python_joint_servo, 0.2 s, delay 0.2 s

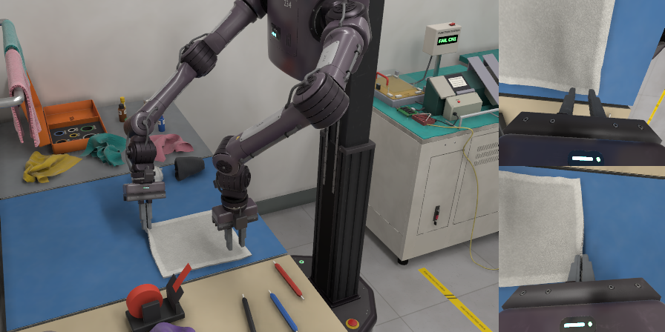R joints 52 -1 -70 29 -46 -6 6, 585 55 814, 15 47 -87, 99 0 17, 2. L joints 73 48 -119 96 -49 -15 45, 393 250 825, 0 0 -100, -100 0 0, 25. Torso joints 863. Base. Camera 838 1334 1744, -35 -79 -50, -91 41 -1
right.servo_j([0.911, -0.013, -1.225, 0.501, -0.801, -0.112, 0.107])
right.gripper.move(0.002)
left.servo_j([1.271, 0.844, -2.069, 1.675, -0.860, -0.265, 0.787])
left.gripper.move(0.025)
torso.move(0.863)
base.move(0.000, 0.000, 0.000)

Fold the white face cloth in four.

right.servo_j([0.911, -0.015, -1.225, 0.498, -0.803, -0.111, 0.107])
right.gripper.move(0.000)
left.servo_j([1.286, 0.653, -1.998, 1.375, -0.963, -0.092, 0.743])
left.gripper.move(0.034)
base.move(0.000, 0.000, -0.001)
